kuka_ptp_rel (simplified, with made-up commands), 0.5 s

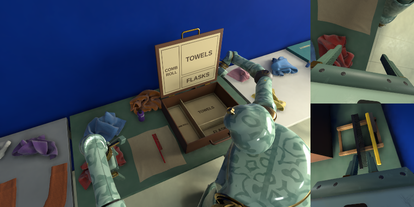R joints 103 86 -94 55 -74 98 -122, 490 -615 30, 38 53 -76, 82 -58 0, 23. L joints 130 44 -98 76 164 -130 -42, 580 275 176, -16 -16 -97, -82 57 4, 110. Torso joints 157. Base. Camera 252 423 924, 39 -53 -75, -84 -55 -5

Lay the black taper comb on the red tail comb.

R: PTP_REL {A1 1.71, A2 1.99, A3 1.66, A4 -3.23, A5 -5.33, A6 7.58, A7 -5.28}
R: GRIP(16.2)
